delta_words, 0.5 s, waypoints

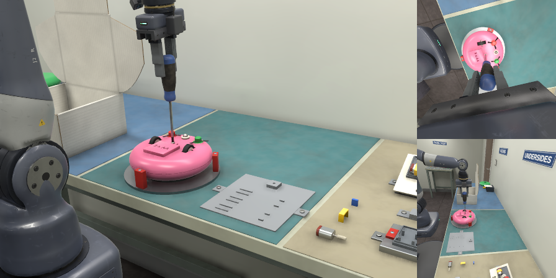R -103 220 995, 2 100 3, 52 -4 85, 33. Base. Camera 464, -2 36 93, 100 5 0

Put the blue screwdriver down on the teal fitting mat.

R right 30 up 29 away 28 tipright 1 close 9 B500500500
